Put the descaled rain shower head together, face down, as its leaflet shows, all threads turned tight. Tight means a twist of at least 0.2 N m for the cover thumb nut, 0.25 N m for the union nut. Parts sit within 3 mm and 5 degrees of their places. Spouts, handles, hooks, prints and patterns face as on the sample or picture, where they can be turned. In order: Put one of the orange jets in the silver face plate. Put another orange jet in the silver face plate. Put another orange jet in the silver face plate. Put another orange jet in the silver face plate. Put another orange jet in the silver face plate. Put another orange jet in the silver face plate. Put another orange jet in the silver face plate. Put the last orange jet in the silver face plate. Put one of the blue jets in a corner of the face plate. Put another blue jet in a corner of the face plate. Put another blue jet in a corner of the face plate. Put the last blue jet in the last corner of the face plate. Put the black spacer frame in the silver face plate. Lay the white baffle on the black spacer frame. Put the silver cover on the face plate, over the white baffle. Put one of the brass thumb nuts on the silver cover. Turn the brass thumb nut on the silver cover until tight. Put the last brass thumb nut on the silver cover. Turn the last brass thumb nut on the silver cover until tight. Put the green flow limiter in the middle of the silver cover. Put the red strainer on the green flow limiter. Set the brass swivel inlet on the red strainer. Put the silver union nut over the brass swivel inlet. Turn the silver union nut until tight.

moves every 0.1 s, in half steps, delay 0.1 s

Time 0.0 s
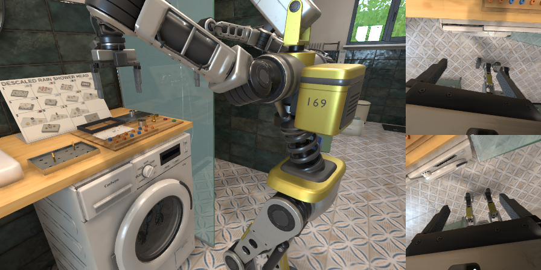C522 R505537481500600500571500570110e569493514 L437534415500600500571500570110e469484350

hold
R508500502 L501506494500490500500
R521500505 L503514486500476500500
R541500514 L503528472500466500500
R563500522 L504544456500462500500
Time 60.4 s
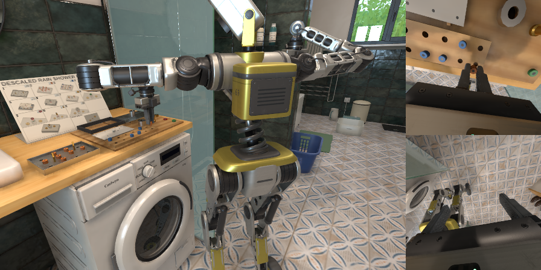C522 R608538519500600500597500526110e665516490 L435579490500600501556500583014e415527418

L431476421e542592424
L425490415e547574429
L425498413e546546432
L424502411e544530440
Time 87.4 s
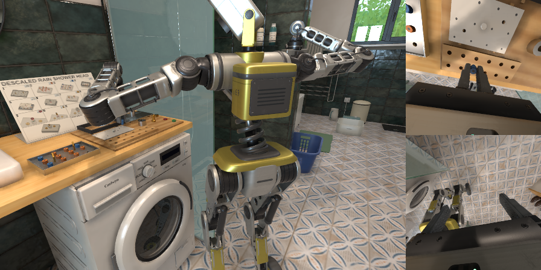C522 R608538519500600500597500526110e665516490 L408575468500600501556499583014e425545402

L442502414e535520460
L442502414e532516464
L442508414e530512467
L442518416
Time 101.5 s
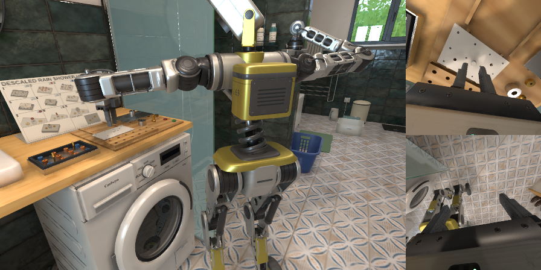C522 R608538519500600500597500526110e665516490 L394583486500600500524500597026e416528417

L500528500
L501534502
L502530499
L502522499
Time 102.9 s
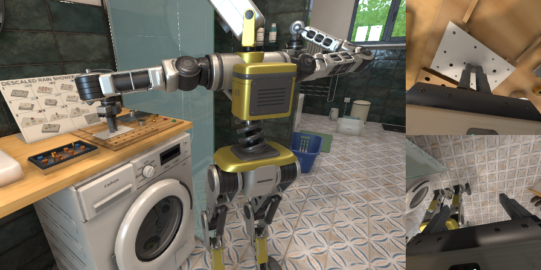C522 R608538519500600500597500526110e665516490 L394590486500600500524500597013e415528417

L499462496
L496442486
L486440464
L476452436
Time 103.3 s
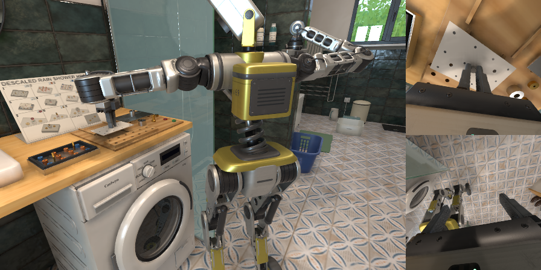C522 R608538519500600500597500526110e665516490 L394583485500600500524500597013e416529416

L469472417
L467490408
L464498406
L464500404
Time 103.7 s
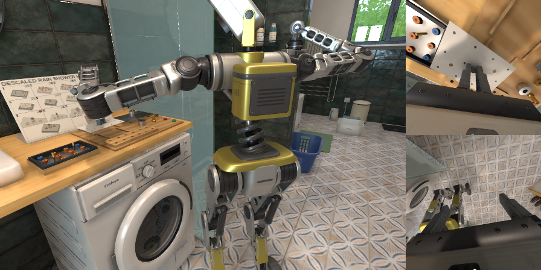C522 R608538519500600500597500526110e665516490 L387576466500600500524499597013e423542405

L465504408
L469510417498498501500
L476516436
L485520461
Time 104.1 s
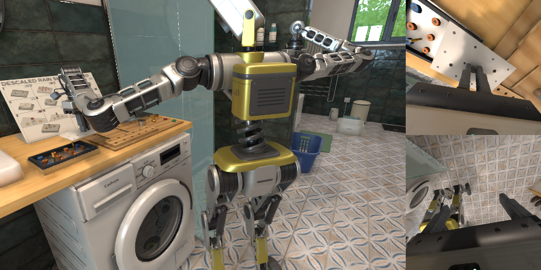C522 R608538519500600500597500526110e665516490 L380577450500600500524500597013e427546400

L493516481
L498508494
hold
hold
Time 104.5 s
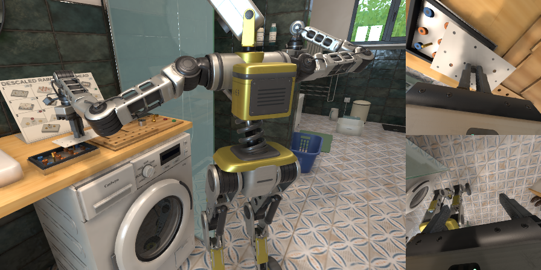C522 R608538519500600500597500526110e665516490 L379580444500600500524500597013e429547398

hold
L496500493
L490502484e502494493
L481502468
L471502456
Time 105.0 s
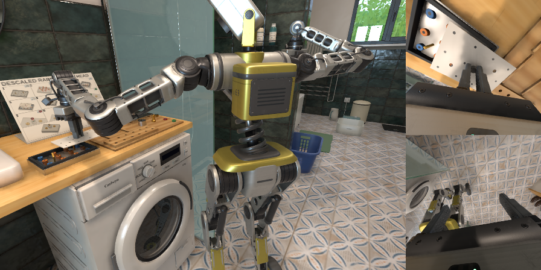C522 R608538519500600500597500526110e665516490 L378580443500600500524500597013e429547398

L469504448
L470504450
L477504463
L485504477
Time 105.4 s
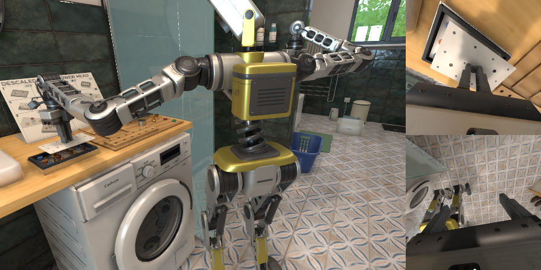C522 R608538519500600500597500526110e665516490 L371581433500600500524500597013e430546396

L493508489
L499514496
L500524500
L500528500
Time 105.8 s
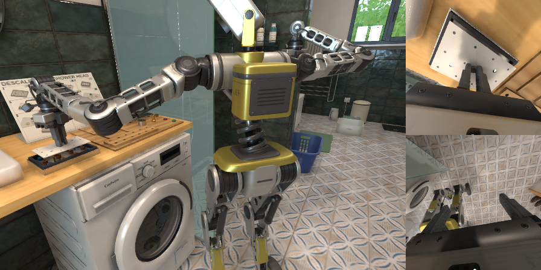C522 R608538519500600500597500526110e665516490 L370583429500600500524500597013e431547396

L500528500
L500526500
L500516500
hold
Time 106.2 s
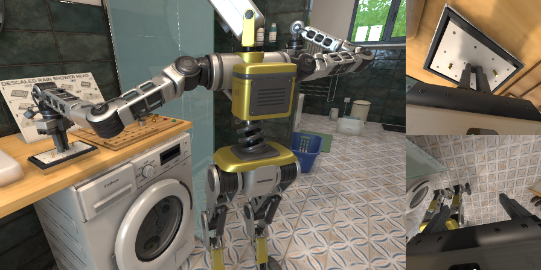C522 R608538519500600500597500526110e665516490 L369589429500600500524500597013e432548396

hold
L500502500500500500533
hold
hold
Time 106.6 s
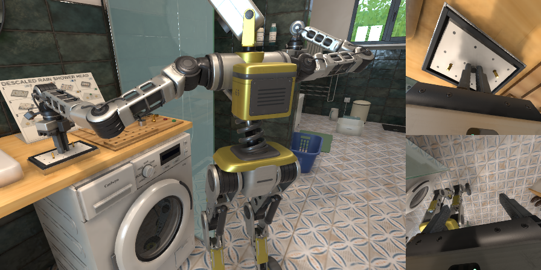C522 R608538519500600500597500526110e665516490 L370589429500600500524500597042e432548396

hold
L500492500
L500478500
L504460514
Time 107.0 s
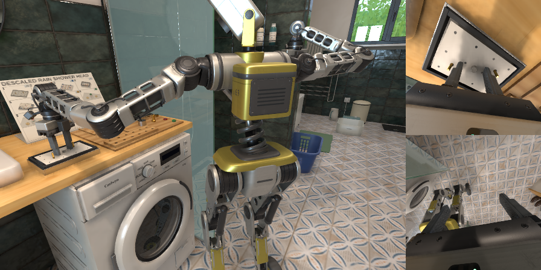C522 R608538519500600500597500526110e665516490 L370587429500600500524500597046e431548396

L507448535e484480511
L513450563e478478518
L519468586e474480528
L521486600e472482535
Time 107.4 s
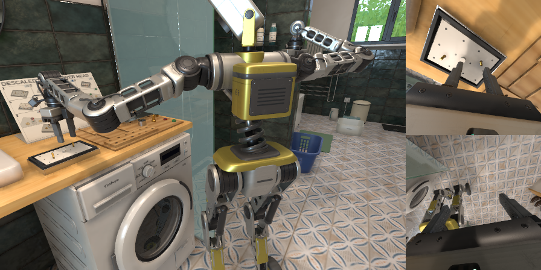C522 R608538519500600500597500526110e665516490 L372578441500600500524501597046e427544400

L522496604e471478537
L522500606
L524500605
L522498606
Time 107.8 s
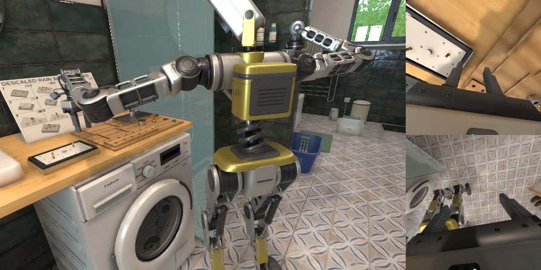C522 R608538519500600500597500526110e665516490 L376577461500600499524501597046e422540406

L522500606
L522500606
L522500606
L522498606
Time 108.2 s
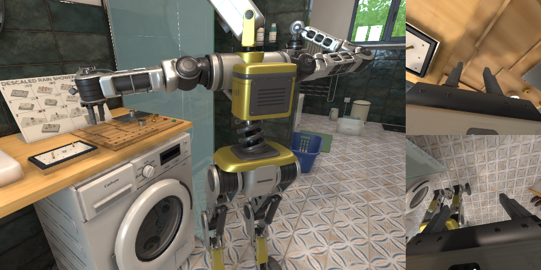C522 R608538519500600500597500526110e665516490 L381577483500600499524501597046e415528418

L522498604e491422589
L522500606e500436599
L523502608e510444607
L523500608e520450613
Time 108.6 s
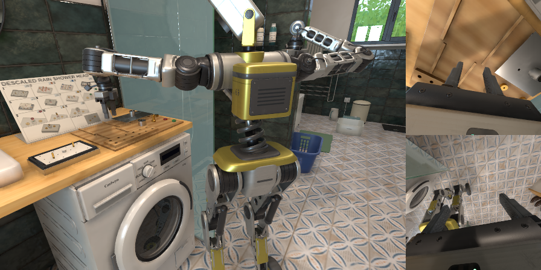C522 R608538519500600500597500526110e665516490 L387577508500600499523501597046e414508444

L522500606e530462612
L522500606e539476614
L520500604e545496612
L521500592e549502603
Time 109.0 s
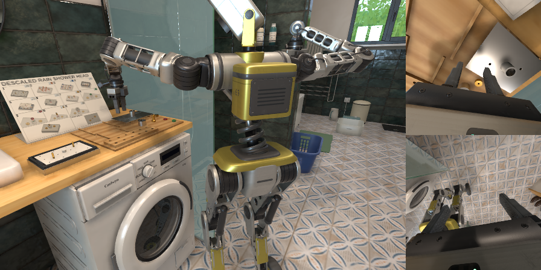C522 R608538519500600500597500526110e665516490 L392577531500600499523501597046e422503469

L518504568e556490593
L513502546e558484577
L505496528502500501500e540488547
Le517494518
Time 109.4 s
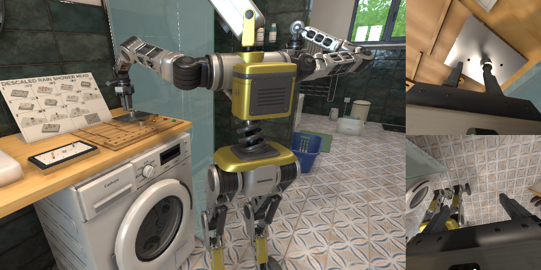C522 R608538519500600500597500526110e665516490 L395578542499600499524501597046e433501485

L498498501
hold
hold
hold
L499502496 B500500499
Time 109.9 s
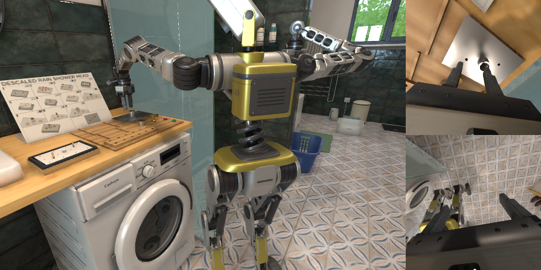C522 R608538519500600500597500526110e665516490 L394577542500600500524500597046e433501485

Re500498500 L496502493 B500500496
R499500498500502500500 L494500491500498500500 B500500492
R499502498 L493500489 B500500489
R499502498500502500500 L489500484500496500500 B500500486
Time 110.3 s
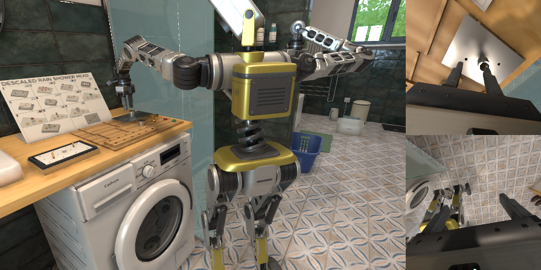C522 R609538518500600500597500523110e666516488 L395577543500600500524500597046e433500486

R499502496500504500500 L485500477500496500500 B500500483
L481498472500496500500 B500500480
R499500498500502500500 L480498469500494500500 B500500479
R499500498500502500500 L476500466500492500500 B500500478
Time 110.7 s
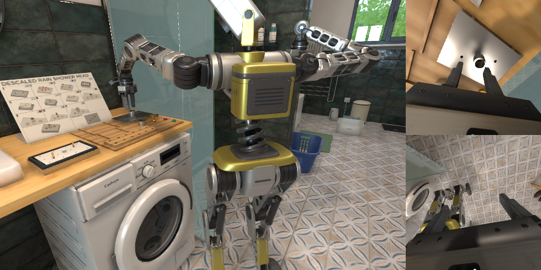C522 R613538514500600500599500516110e668517481 L397577546500600500527500596046e433498488

L471502461500492500500 B500500478
L469500458500492500500 B500500478
L471500458500492500500 B500500479
L472500458500492500500 B500500481
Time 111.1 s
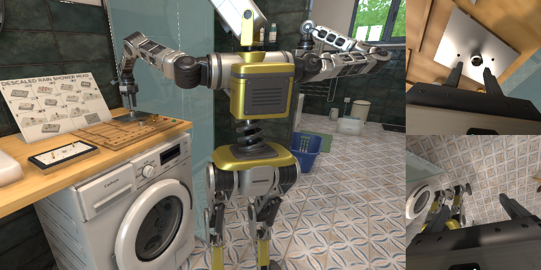C522 R617538510500600500600500510110e670517474 L398578547500600500527500596046e432497489

L472500460500492500500 B500500483
R501500502 L472500462500492500500 B500500485
R501500502500498500500 L476500467500494500500 B500500488
R502500504500496500500 L480500472500494500500e492492484 B500500492
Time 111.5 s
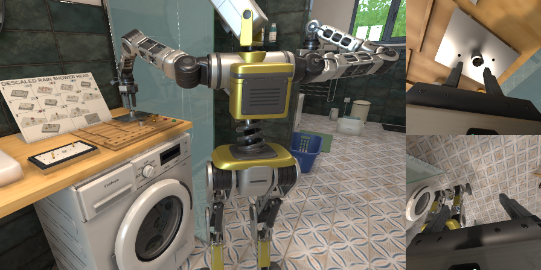C522 R621538506500600500600500505110e672517468 L398578547500600500526500596046e431495489

R502498504500496500500 L484500477
L486500480500496500500
R501498502500498500500 L488500484
L493500490
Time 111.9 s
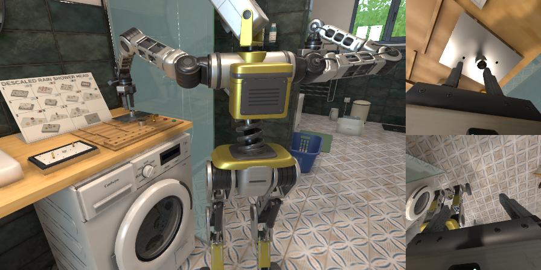C522 R622538505500600500600500505110e672516466 L395578543500600501525499597046e430493487

R501500502500498500500
hold
L500500500
hold
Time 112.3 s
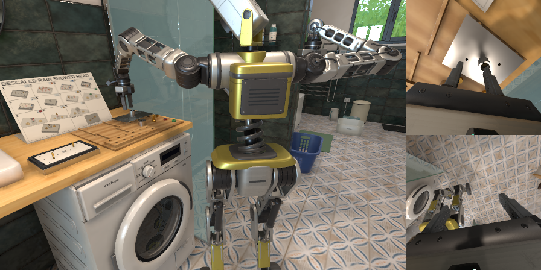C522 R622538506500600500600500507110e672516466 L394578542500600501524500597046e429493486

hold
L504506512
L508514525e498524514
L511530535e497540521
L510542533500502500500e497548526
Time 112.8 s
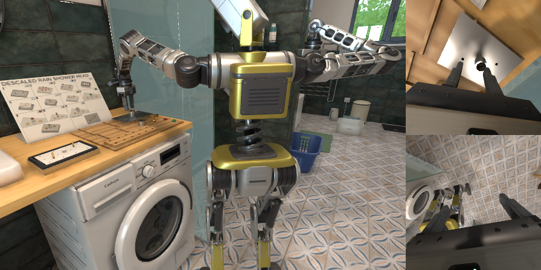C522 R622538506500600500600500507110e672516466 L396581546500600500524500597046e429498489

L506542522e495544516
L502532508500500500500
L500516500
L501504502
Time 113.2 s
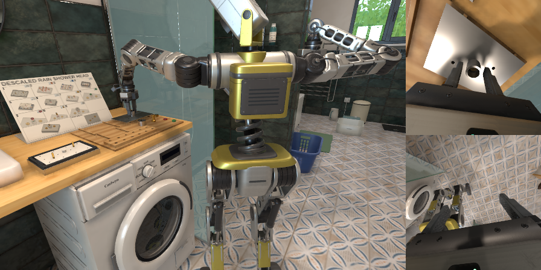C522 R622538506500600500600500507110e672516466 L396588549500600500525500597046e428504491

hold
hold
L500500500500500500460
L500500500500500500460
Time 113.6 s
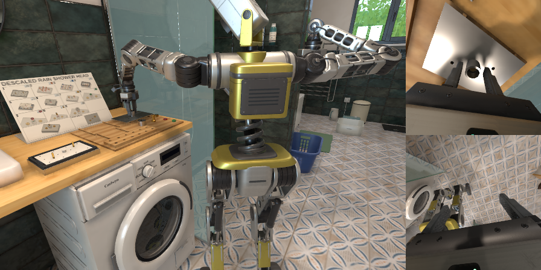C522 R622538506500600500600500507110e672516466 L397588549500600500525500597041e429504491

L500500500500500500460
hold
L500498500
L500486500
L498468496
L497442484
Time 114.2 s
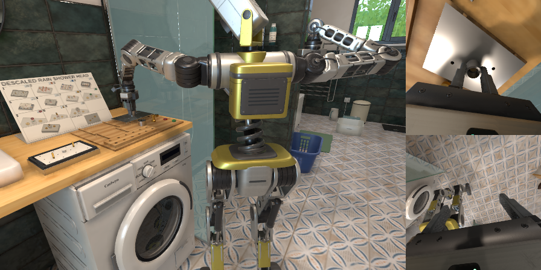C522 R622538506500600500600500507110e672516466 L396586549500600500525500597031e428503490

L492426466
L486438436
L480464410
L479486394e468478398
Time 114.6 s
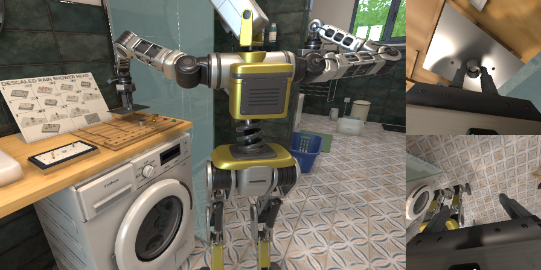C522 R622538506500600500600500507110e672516466 L395574542500600500525500597031e425495481

L479494394e475486399
L479498394e483490401
L479498394e493488408
L478498393e504478418
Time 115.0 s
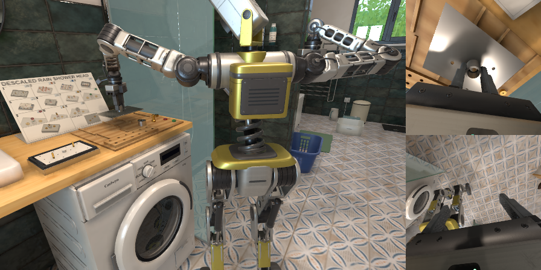C522 R622538506500600500600500507110e672516466 L390573520500600501525499597031e420492459

L477498391e514470429
L477496389e520466437
L477496391e523468442
L476496392e523472446
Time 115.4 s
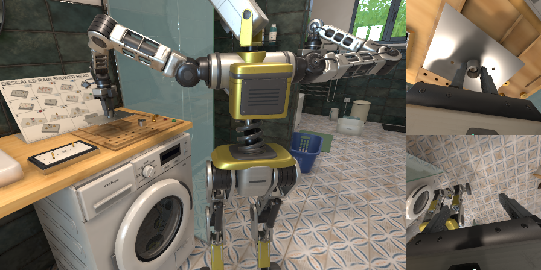C522 R622538506500600500600500507110e672516466 L386573497500600501525499597031e422487442

L477496393
L478496393498498501500
L479498394
L479500399
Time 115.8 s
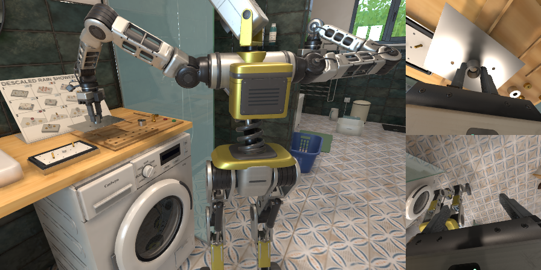C522 R622538506500600500600500507110e672516466 L380573471500600500524500597031e428482428

L480504410
L486510436
L493514463
L497508486
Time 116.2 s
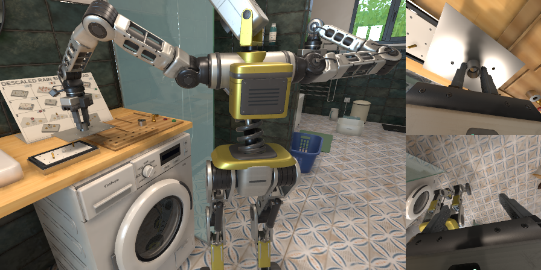C522 R622538505500600500600500507110e672516466 L377575454500600500524500597031e429483422

hold
hold
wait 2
L496498488
L493500472e504500494
